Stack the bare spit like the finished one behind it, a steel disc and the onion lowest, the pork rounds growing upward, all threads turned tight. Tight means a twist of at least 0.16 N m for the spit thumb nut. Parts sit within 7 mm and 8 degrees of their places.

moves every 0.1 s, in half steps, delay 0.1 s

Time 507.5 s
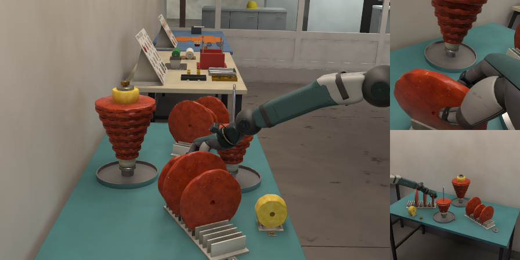C518 R501636569451584476456500590012t515532625i521559625m504559626e614559519

Rt504534485i498479491m501490495
Rt504531485i498478490m501489495
hold
Rt504530486
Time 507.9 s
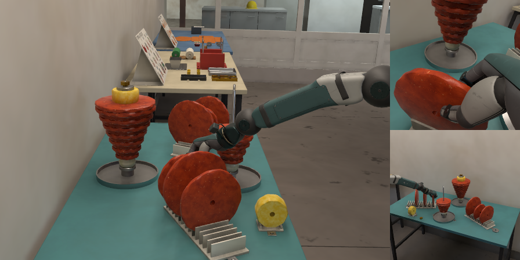C518 R501636569451584476456500590007t515536624i520558625m505559625e614559519

hold
hold
R500470500
R500438500
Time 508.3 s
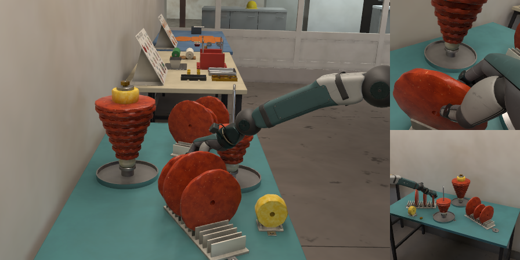C518 R501636569451584476456500590007t516536624i523557625m505558625e614559519

R501396502498502501500
R508382504495506503500
R518400517486520512500
R532434529474534519500
